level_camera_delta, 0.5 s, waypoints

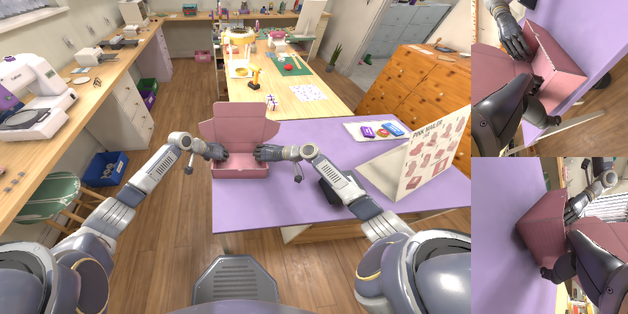R 131 595 478, -18 76 63, -98 -13 -12, 35, tips 15 21 124, 21 71 125, 4 71 125, -12 72 121, -28 74 109. L -95 604 468, -6 91 40, -100 -6 -2, 60, tips 15 -9 124, 21 -84 125, 4 -84 126, -13 -85 122, -27 -87 109. Base. Head -2 51. Camera 1426, 0 78 62, 100 0 0

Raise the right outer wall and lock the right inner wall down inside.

R503503501501499501498t500502500i500499500m500498500r500498500l500498500 L500509498498500504503t500498500i503495501m500502500r500502500l500503500 B500500500
